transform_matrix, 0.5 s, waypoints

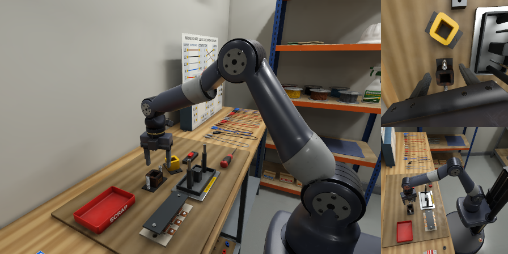R 589 -77 86, 0 0 -100, -98 -21 0, 72. Base. Camera 194 477 489, 39 -85 -36, -91 -42 -1
matrix: 0.210 -0.978 0.001 0.589 -0.978 -0.210 -0.001 -0.077 0.001 -0.001 -1.000 0.086; gripper: 0.072
base: 0.000 0.000 0.000

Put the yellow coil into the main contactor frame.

matrix: 0.780 -0.626 -0.001 0.585 -0.626 -0.780 0.003 -0.167 -0.003 -0.002 -1.000 0.094
base: 0.000 0.000 0.001
